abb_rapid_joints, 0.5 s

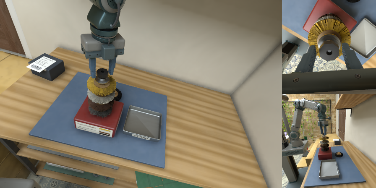R joints -6 19 -51 100 15 69 101, 437 -262 292, 0 0 -100, 50 -86 0, 49. Torso joints 503. Camera 51 -317 605, 70 -16 -70, -1 -98 22
MoveAbsJ [-6.4,18.7,-51.2,99.7,15.5,69.4,100.9], vmax, fine, tool0;
g_MoveTo 49.3;
Set_torso [503.5];

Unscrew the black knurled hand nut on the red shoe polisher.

MoveAbsJ [-6.3,18.7,-51.1,99.6,15.5,69.3,100.8], vmax, fine, tool0;
g_MoveTo 24.6;
